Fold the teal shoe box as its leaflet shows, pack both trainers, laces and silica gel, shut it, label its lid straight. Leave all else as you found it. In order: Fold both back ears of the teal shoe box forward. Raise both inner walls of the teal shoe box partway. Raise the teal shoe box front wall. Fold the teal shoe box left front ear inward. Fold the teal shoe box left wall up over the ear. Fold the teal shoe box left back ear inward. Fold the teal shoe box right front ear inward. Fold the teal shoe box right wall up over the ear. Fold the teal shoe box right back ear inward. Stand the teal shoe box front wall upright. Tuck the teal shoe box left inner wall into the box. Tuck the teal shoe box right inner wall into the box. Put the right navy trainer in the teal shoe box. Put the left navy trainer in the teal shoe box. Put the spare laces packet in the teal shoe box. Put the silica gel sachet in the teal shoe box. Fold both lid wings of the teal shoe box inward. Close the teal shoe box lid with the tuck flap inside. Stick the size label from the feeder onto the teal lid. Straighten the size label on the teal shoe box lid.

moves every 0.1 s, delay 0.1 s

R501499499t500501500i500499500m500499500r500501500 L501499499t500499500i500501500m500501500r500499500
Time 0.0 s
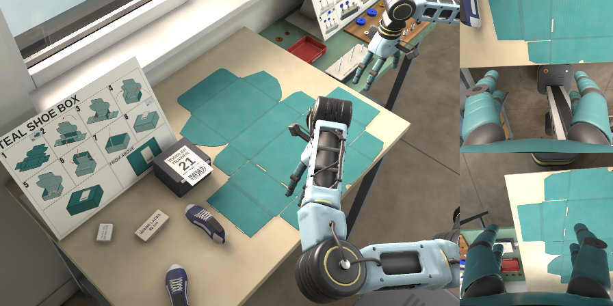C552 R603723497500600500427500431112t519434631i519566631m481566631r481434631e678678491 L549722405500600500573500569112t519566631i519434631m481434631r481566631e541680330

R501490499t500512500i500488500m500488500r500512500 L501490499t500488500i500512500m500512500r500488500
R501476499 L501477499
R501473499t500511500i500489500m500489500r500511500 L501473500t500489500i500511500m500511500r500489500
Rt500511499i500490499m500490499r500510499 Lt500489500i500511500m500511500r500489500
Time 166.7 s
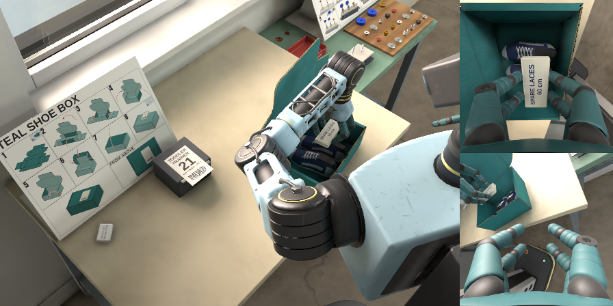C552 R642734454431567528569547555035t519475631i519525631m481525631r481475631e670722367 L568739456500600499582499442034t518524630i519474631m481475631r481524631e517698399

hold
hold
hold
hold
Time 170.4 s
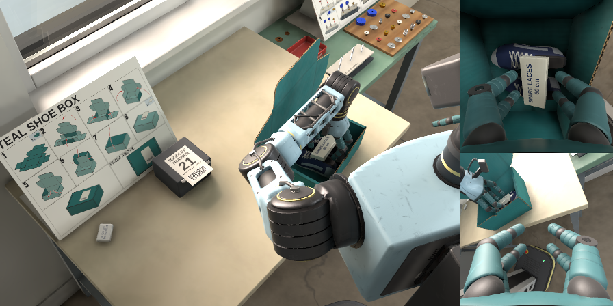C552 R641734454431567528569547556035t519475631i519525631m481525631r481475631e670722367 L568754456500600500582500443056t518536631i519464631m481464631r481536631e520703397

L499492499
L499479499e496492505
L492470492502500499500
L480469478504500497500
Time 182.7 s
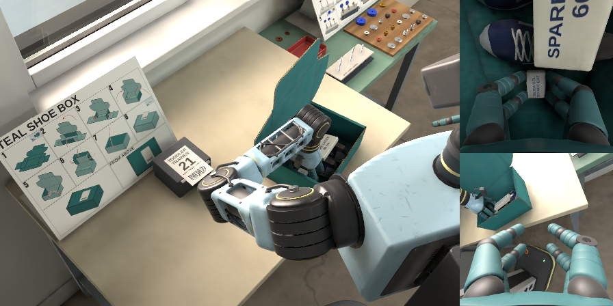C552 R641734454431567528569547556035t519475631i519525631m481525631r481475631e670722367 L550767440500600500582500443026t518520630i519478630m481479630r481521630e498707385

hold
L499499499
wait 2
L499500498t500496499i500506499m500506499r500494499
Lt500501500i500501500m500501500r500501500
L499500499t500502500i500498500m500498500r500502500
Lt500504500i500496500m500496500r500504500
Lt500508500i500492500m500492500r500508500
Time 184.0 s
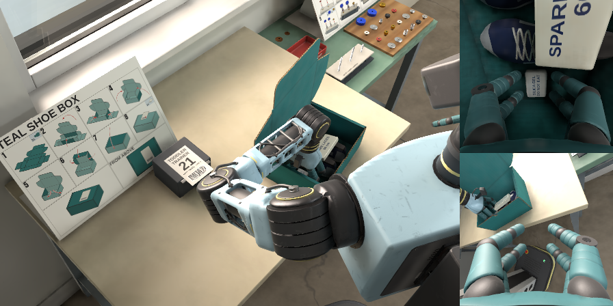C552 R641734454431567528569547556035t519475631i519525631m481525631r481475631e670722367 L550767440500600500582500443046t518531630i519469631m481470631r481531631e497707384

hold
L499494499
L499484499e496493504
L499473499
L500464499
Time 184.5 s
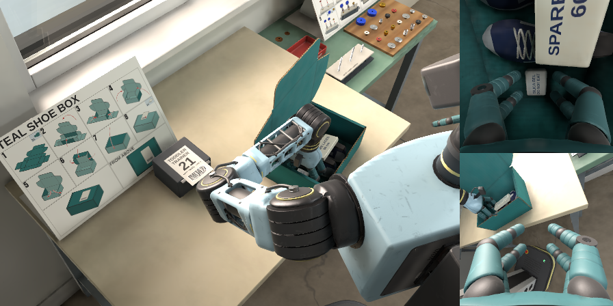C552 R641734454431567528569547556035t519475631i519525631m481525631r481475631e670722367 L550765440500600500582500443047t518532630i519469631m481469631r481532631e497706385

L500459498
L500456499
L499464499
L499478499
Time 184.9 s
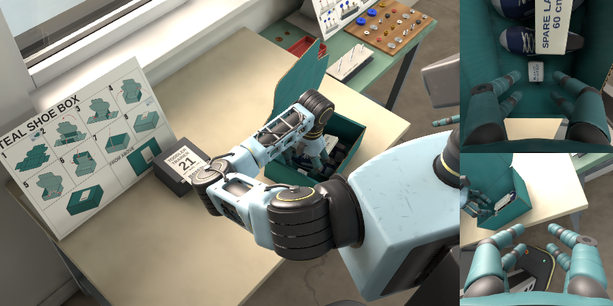C552 R641734454431567528569547556035t519475631i519525631m481525631r481475631e670722367 L550751440500600501582500443047t518532630i519469631m481469631r481532631e495702387

hold
hold
hold
R487489510507490498500t500505500i500495500m500496500r500504500 L501497500t500496500i500504500m500504500r500496500
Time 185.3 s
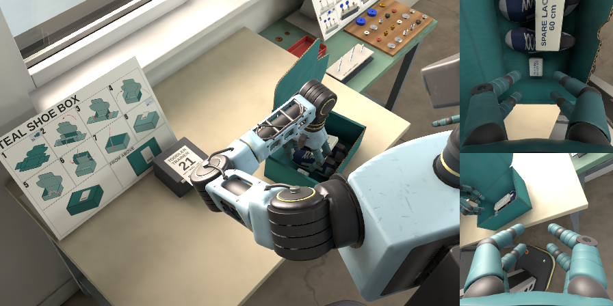C552 R641734454431567528569547556035t519475631i519525631m481525631r481475631e670722367 L550746440500600500582500443047t518532630i519469631m481469631r481532631e494701388

R475478521514480497500t500508498i500488497m500488497r500512497 L501494501
R465470530519473496500t500504500i500496500m500496500r500504500 L502492502t500496500i500505500m500504500r500496500
R463470532520471496500t500509498i500487496m500486496r500514496 L501492502t500496500i500504500m500504500r500496500
R462470532520471495500t500499501i500503501m500503501r500497501 L501491501t500496500i500504500m500504500r500496500
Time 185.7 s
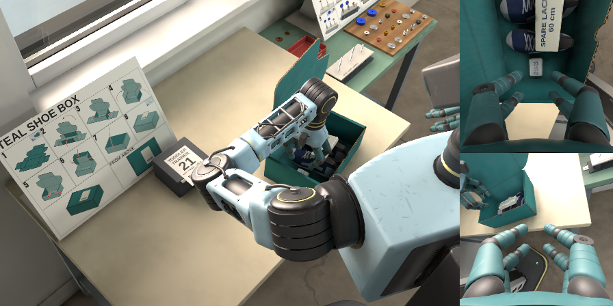C552 R634728460428566523557537573021t519481630i519518630m481518630r481482630e673722377 L550744440500600500582500443040t518528630i519472631m481472631r481528631e495700389

R462472531520471495500 L501490500501500499500t500500501i500501500m500501500r500499500
R462474530520471496500t500495501r500493502 L500490499t500494499i500511498m500511498r500489498
R463476530520471497500 L499491499t500498500i500501500m500501500r500498500
R465479530520471497500 L499491498500500499500t500493499i500510498m500510498r500490498
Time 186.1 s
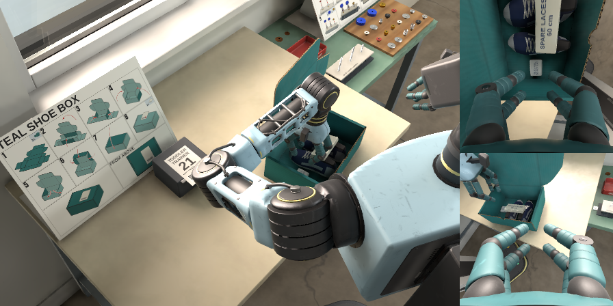C552 R621719471426566512528514595023t519480631i519520630m481519631r481481630e674717398 L551741441501600501582500443033t518525631i519476631m481476631r481524630e495699389

R468482529520471498500 L499491498t500501501i500497501m500497501r500503501
R471484527520470498500 L499490498501501499500
R474485525520470498500 L498490497e496495501
R477485524519470498500 L498491497e495492503
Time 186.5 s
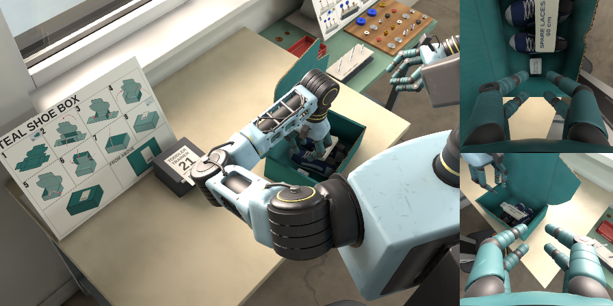C552 R609713482425566500492491599026t519479631i519521631m481521631r481479631e669710416 L551738441502600501582499443027t518522631i519479630m481479630r481521630e494699389

R480485522517469498500 L498491497e495490504
R484484520515468498500e479461540 L498491497499499501500e497489506
R488485518512469498500e483455536 L498491497498499502500e499489507
R494489512508479498500e490465525 Le500492505
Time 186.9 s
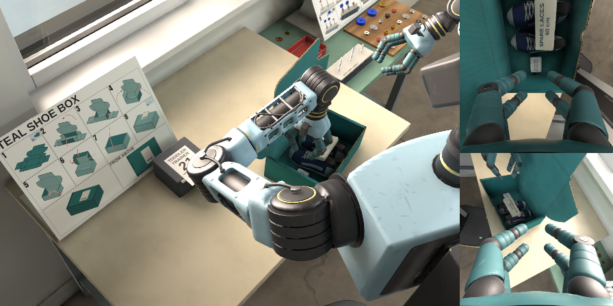C552 R602708490429569485455472585026t519479631i519521631m481521631r481479631e661700430 L550735440502600502582500442030t518523631i519477631m481477631r481524631e493696390

hold
R500497500
R500498498501500500500
hold
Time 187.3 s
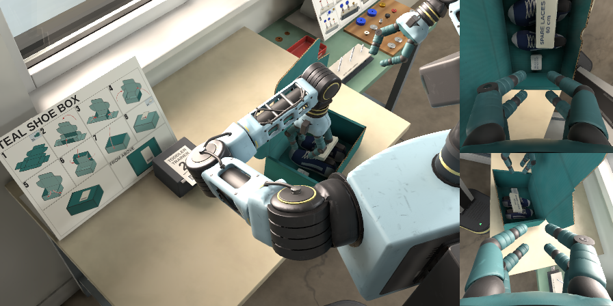C552 R600705493434572477440468573026t519479631i519521631m481521631r481479631e659691436 L550734440500600500582500443030t518523631i519477631m481477631r481524631e492694392

hold
hold
B500495506
B500486516
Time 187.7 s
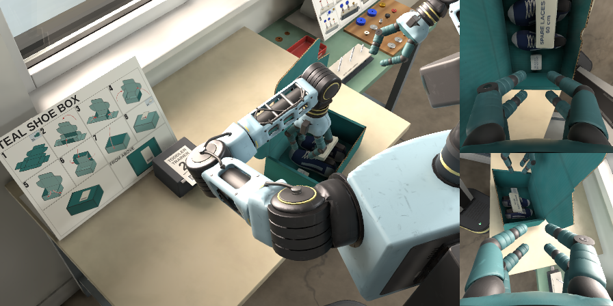C552 R600705493434572477440467573026t519479631i519521631m481521631r481479631e659691436 L550734440500600500582500443030t518523631i519477631m481477631r481524631e492694392

L501499499 B499476527
B499467537
B500459547
B501452556
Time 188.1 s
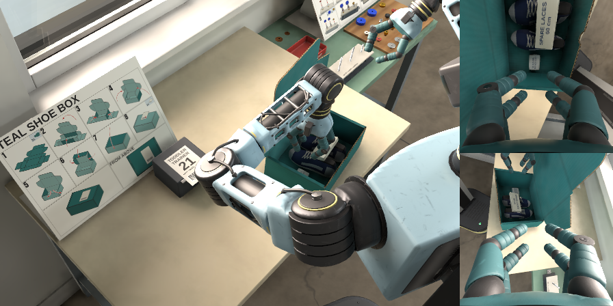C552 R597705496436572472433467567026t519479631i519521631m481521631r481479631e660691444 L552733439500600500587500450030t518523631i519477631m481477631r481524631e498694387

B501446562
B501441567
B501438571
B502437573
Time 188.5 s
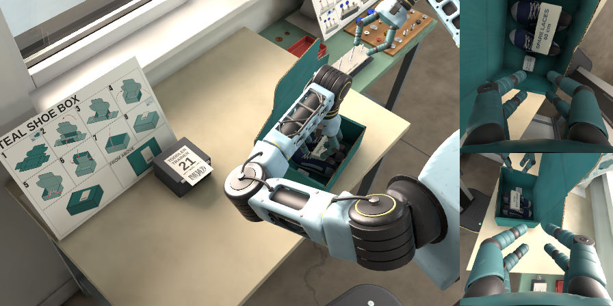C552 R590705504443572460422467553026t519479631i519521631m481521631r481479631e662691463 L557733439500600500595500468030t518523631i519477631m481477631r481524631e512694378

B502438572
B501440569
B501443565
B501448559
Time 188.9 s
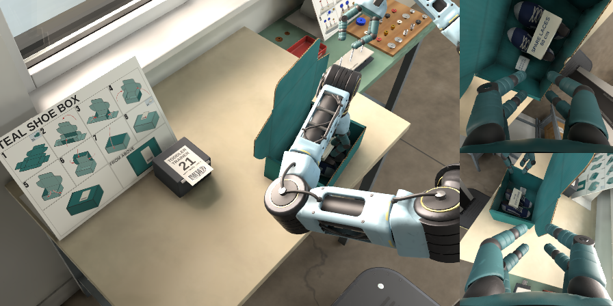C552 R582705510452572449413467536026t519479631i519521631m481521631r481479631e660691485 L562734440500600500599500488030t518523631i519477631m481477631r481524631e531694370

B500455551
B500464542
B500472532
B500481522
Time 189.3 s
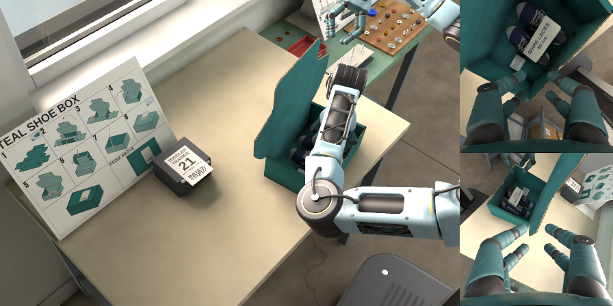C552 R575705514460571443408467523026t519479631i519521631m481521631r481479631e655691501 L565733441500600500600500502030t518523631i519477631m481477631r481524631e546694367

B500491511
hold
hold
hold
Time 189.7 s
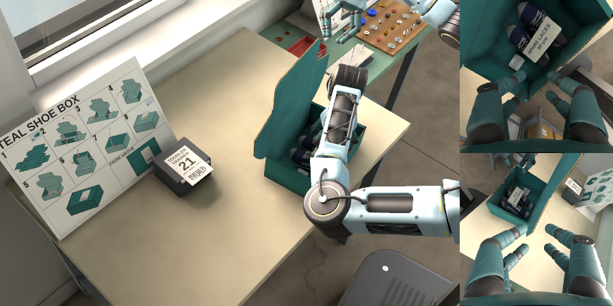C552 R573705514462572442408467520026t519479631i519521631m481521631r481479631e654691505 L566733441500600500600500505030t518523631i519477631m481477631r481524631e550694367

hold
hold
hold
hold
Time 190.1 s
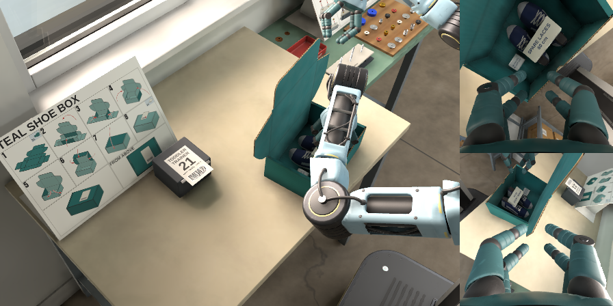C552 R573705514462572442408467521026t519479631i519521631m481521631r481479631e654691505 L566733441500600500600500505030t518523631i519477631m481477631r481524631e550694367

hold
L484486493508505493500
L468472489517511486500
L456461484524515483500
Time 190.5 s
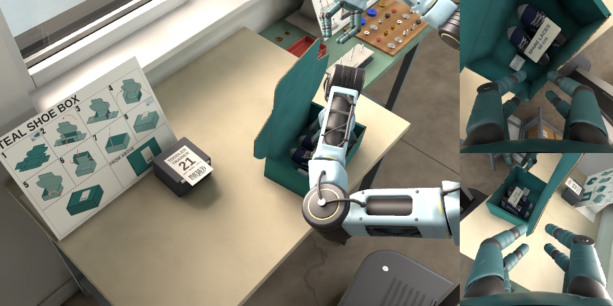C552 R573705514462572442408467521026t519479631i519521631m481521631r481479631e654691505 L563731440504600505600496502031t518524631i519477631m481477631r481524631e549694366

L453458482527516484500
L453458481529516486500
L454458482530516488500
L454459484531515490500
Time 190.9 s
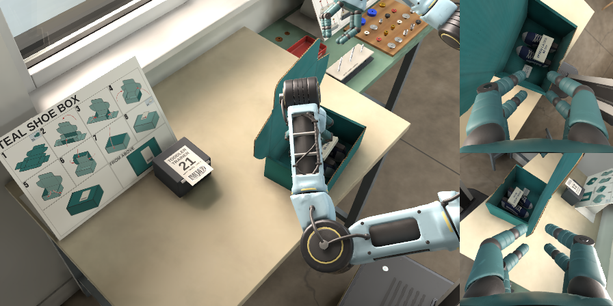C552 R573705513462572442408467521026t519479631i519521631m481521631r481479631e654691505 L549718435524592530596481481031t518524631i519477631m481477631r481524631e546691347

L454459487532513491500
L454460494533512493500
L456460502534511494500
L461461516534510495500
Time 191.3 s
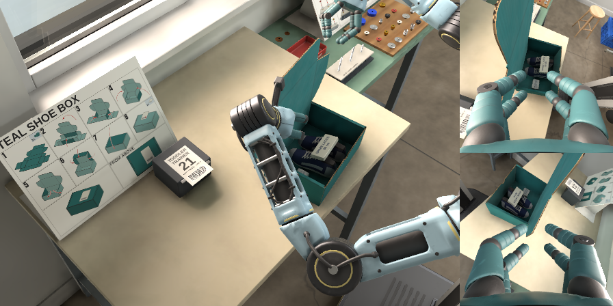C552 R573705513462572442408467521026t519479631i519521631m481521631r481479631e654691505 L531702432542569559588484455031t518524631i519477631m481477631r481524631e546690338

L469464526532510495500
L482475523523507496500
L493487513
L500496504504500500500
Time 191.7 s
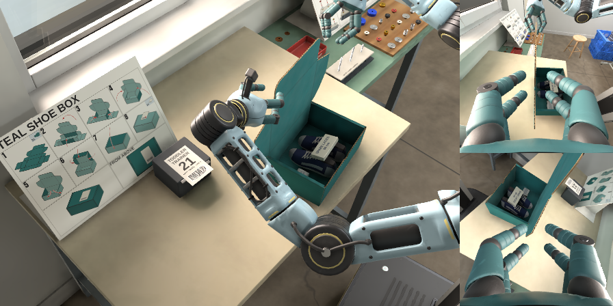C552 R573705514462572442408467521026t519479631i519521631m481521631r481479631e654691505 L521690439553543573582497442031t518524631i519477631m481477631r481524631e545690348

hold
hold
L508505508501500501500t500495500i500505500m500505500r500495500
L515510518
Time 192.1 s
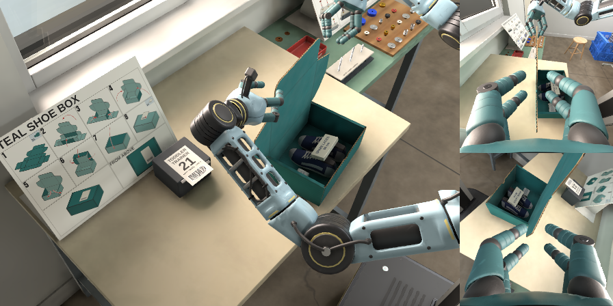C552 R573705513462572442408467521026t519479631i519521631m481521631r481479631e654691505 L521690439553542574582498443031t518523631i519477631m481477631r481524631e545691349

L520513524t500495500i500505500m500505500
L520513522501500502500t500495500i500505500m500505500r500495500
L518509512506500509500t500496500i500505500m500505500r500495500
L514505501512500516500t500499500i500501500m500501500r500499500
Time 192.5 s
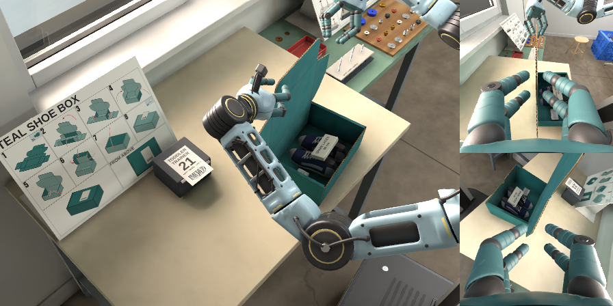C552 R573705514462572442408467521026t519479631i519521631m481521631r481479631e654691505 L527694448552542574582500442018t518517631i519483631m481483631r481518631e547694352

L512502493516500521500t500494498i500509497m500509497r500492497
L511503491517500523500t500499500i500501500m500501500r500499500e510514473
L510503492517500523500t500495499i500507498m500507498r500493498
L510505492517500523500t500502501i500498501m500498501r500501501
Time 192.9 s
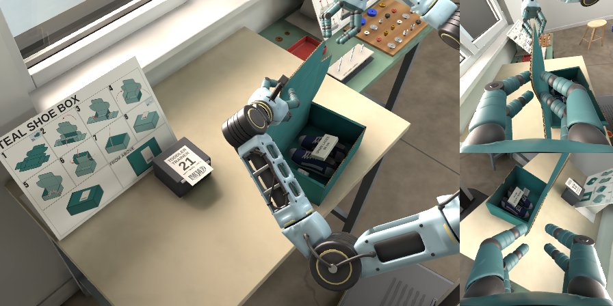C552 R573705513462572442408467520026t519479631i519521631m481521631r481479631e654691505 L531695446541540582578531446010t518513631i519487630m481488630r481514630e550699344

L510506493517500523500r500501501
L510507493517500523500
L509508494516500523500m500498501r500500501
L508509494516500523500
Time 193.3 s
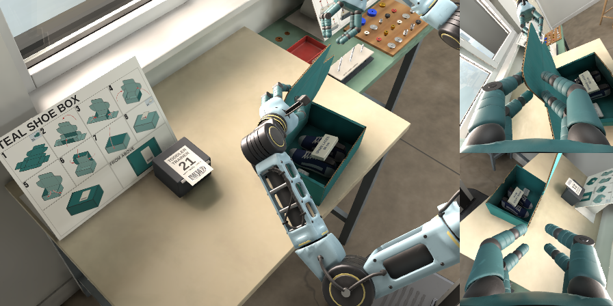C552 R573705513462572442408467520026t519479631i519521631m481521631r481479631e654691505 L534697444530533590564562456017t518514631i519481632m481487631r481516631e556704335

L508511495517500524500i500506499r500498500
L507512495517501524500i500508498r500496499
L506513496517501524500i500511497
L505513497517500523500i500514497r500495499
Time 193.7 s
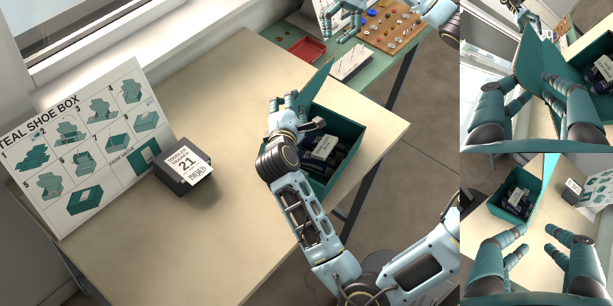C552 R573705513462572442408467520026t519479631i519521631m481521631r481479631e654691505 L536700443523523595546583468021t518515631i519477633m481486631r481518632e564711330

L503514498517500523500i500516496r500494499
L503515498517500524500i500517495r500494498
L502515499517500524500i500518494r500494498
L501515499517500524500i500519493
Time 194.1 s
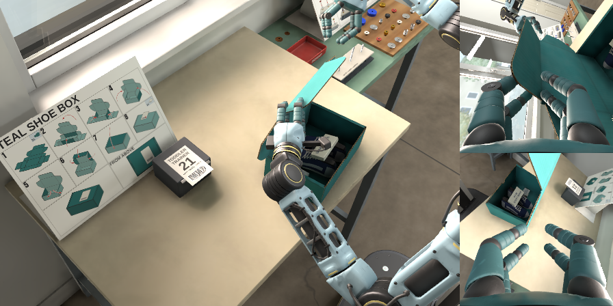C552 R573705513462572442408467520026t519479631i519521631m481521631r481479631e654691505 L538704442518508598516598489020t518515631i519478633m481486631r481514631e573717329

L499515500516500524500i500520493
L499516500516500524500i500519493
L497516501517499523500i500518493
L497515501517499523500r500502501
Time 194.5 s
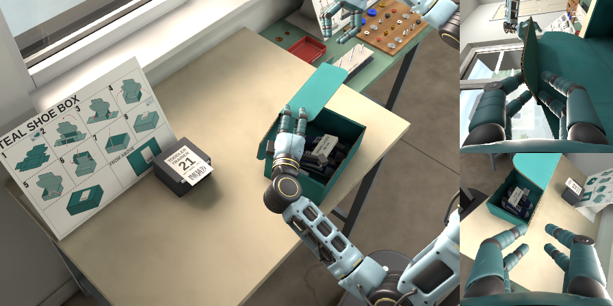C552 R573705514462572442408467521026t519479631i519521631m481521631r481479631e654691505 L538708442518493598487599509013t518515631i519485631m481486631r481511630e582723334

L496514502517500523500i500515494r500503501
L496513502516500522500i500513495r500505502
L497510501511500516500i500511495r500506502
Li500509496r500506502
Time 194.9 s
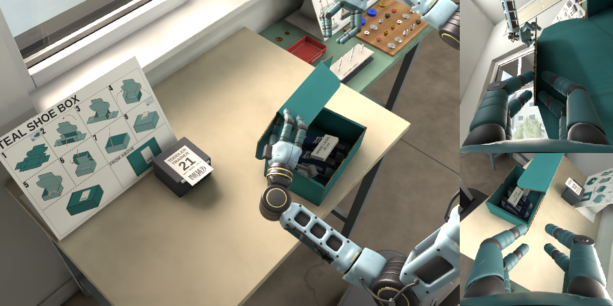C552 R573705514462572442408467521026t519479631i519521631m481521631r481479631e654691505 L537712442522479595461588528008t518515631i519491630m481486631r481511630e586727343

Li500507497r500506501
Li500505497
Li500504498
Li500503499
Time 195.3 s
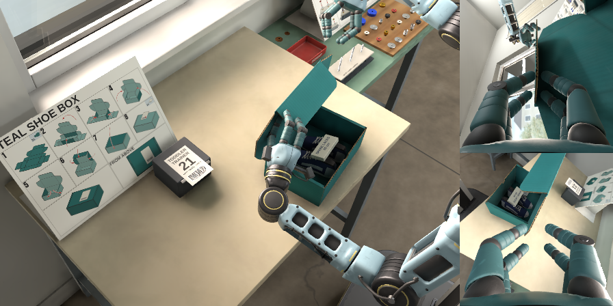C552 R573705513462572442408467521026t519479631i519521631m481521631r481479631e654691505 L537713442522478595457585530007t518515631i519492629m481486631r481515631e587727345

Li500502499
R500499499501499501500 L500500500499500498500t500506500i500495500m500494500r500508500
R501499499504494506500 L502496499494500491500i500493500m500493500r500509500
R501500499507488511500 L504491498488501483500i500493500r500509500e494496481
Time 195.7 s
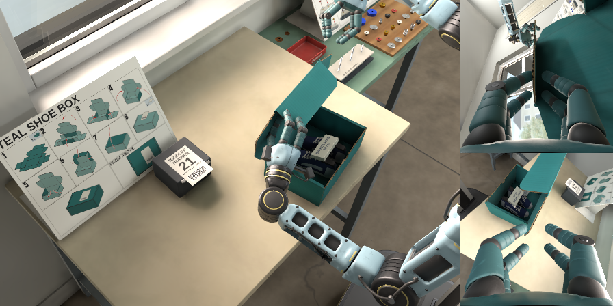C552 R573705514462572442408466520026t519479631i519521631m481521631r481479631e654691505 L537713442522478595458586529015t518517631i519487630m481483631r481518631e587727345

R501500499510484515500 L505488497484501477500i500495499m500497500r500507500
R501500499511482516500 L504487497482501475500i500497500r500501500
R501499499511482516500 L503486497482500474500i500498500r500497500
R501500499511482516500 L502486498482500474500r500496500
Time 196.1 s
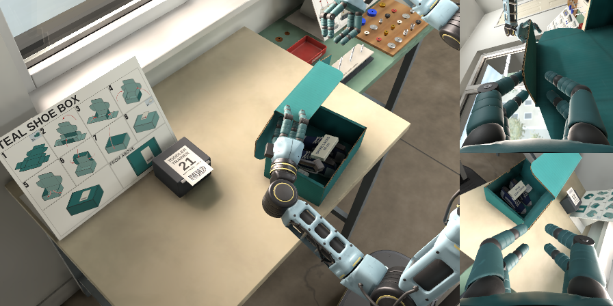C552 R573705514460571443414450497026t519479631i519521631m481521631r481479631e655692505 L538709442518492598483598512026t518521631i519479630m481479631r481525631e584725337

R501500499511482515500 L501486499482500474500
R501499499511481515500 L500485500482500475500i500501500r500498500
R501499499511481515500 L499485500482500475500
R501499499511481515500 L497485497483500476500i500501501
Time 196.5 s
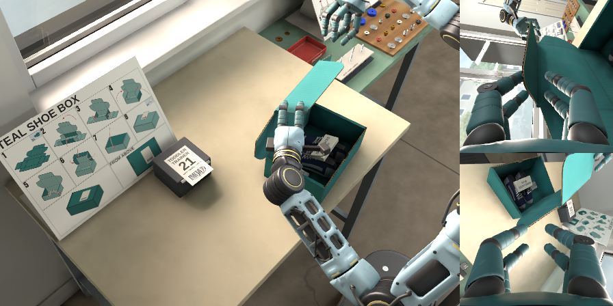C552 R573705514459571443426438475026t519479631i519521631m481521631r481479631e655692505 L538705442518506598511599492026t518521631i519478630m481479631r481522631e576719330

R502500499511481515500 L493484481485501479500
R502499499511481515500 L488483464489502485500e484477477
R502499498511481515500 L482486461494506500500
R501499498511482515500 L478490469499512514500
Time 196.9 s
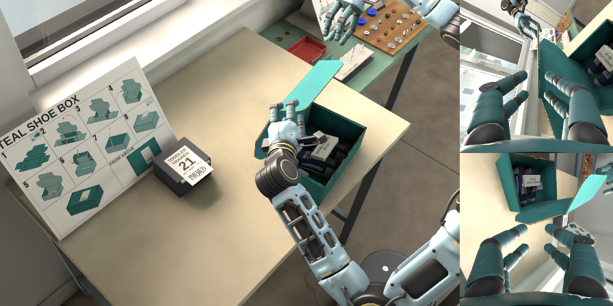C552 R573705514460571443451430448026t519479631i519521631m481521631r481479631e655692505 L535699435522520596537589473025t518521631i519479631m481479631r481521631e568712325

R501499499511482515500 L478495481503517525500
R501500500511481515500 L480498489505520529500
R501500500511481515500 L483500493506521531500
R502499499511481515500 L486501494506521531500
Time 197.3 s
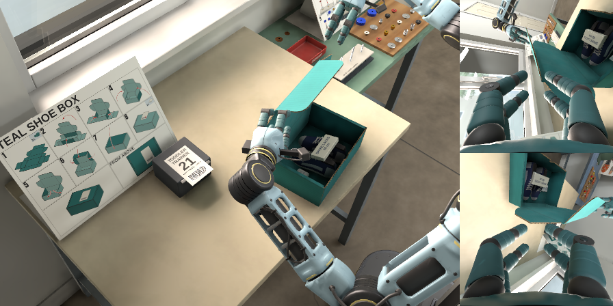C552 R573705513459571443478432430026t519479631i519521631m481521631r481479631e656692505 L527698428534526590504596471025t518521631i519479631m481479631r481521631e562707326

R502499499511481515500 L489501494506521531500
R502499499511481515500 L491501494506521531500
R501500499510481515500 L491501494506520531500
R501500499510481514500 L491501495507520531500
